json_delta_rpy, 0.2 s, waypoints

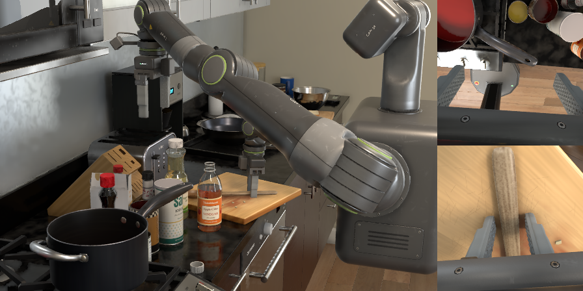R 510 -642 22, 3 1 -100, -46 89 0, 36. L 601 -110 390, 0 0 -100, 0 -100 0, 110. Camera -4 1257 706, 30 -92 -26, -95 -32 1

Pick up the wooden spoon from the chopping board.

{"right": {"position": {"x": 0.3, "y": -0.3, "z": -0.6}, "grip": 0.00}, "left": {"position": {"x": 0.3, "y": -0.1, "z": 0.0}}}
